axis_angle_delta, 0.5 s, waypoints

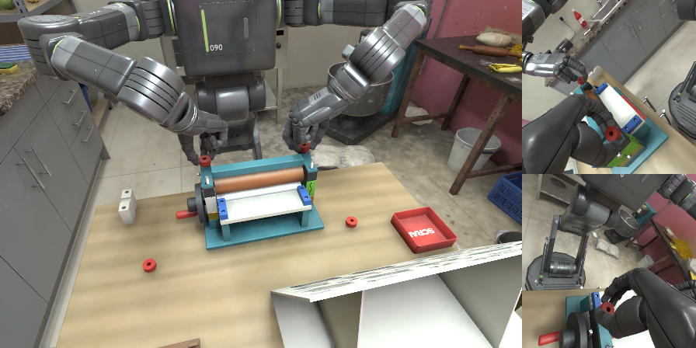R 459 -126 1061, 0 0 -100, -80 59 0, 12, tips 25 36 123, 23 61 124, 6 64 124, -10 40 60, -21 40 55. L 464 99 1062, 0 -1 -100, 23 97 -1, 18, tips 15 -31 124, 24 -65 125, 6 -64 125, -10 -40 64, -22 -40 57. Base. Camera 966 -115 1429, -75 17 -64, 23 97 -1

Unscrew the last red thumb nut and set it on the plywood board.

right position: 0.1 0.3 0.3; rotation: -0.01 -0.01 1.00 13.2; gripper: 0.0; thumb: -0.7 1.4 -0.5; index: -0.1 -0.6 -0.2; middle: 0.0 -0.8 -0.3; ring: 0.0 0.1 -0.4; little: 0.0 0.1 -0.3
left position: 0.0 0.1 0.3; rotation: 0.02 -0.01 1.00 12.0; gripper: 0.3; thumb: 0.2 -1.8 -0.6; index: -0.1 1.0 -0.3; middle: 0.0 0.9 -0.3; ring: 0.0 -0.1 -0.4; little: 0.0 -0.1 -0.3
base: 0.0 0.0 0.0
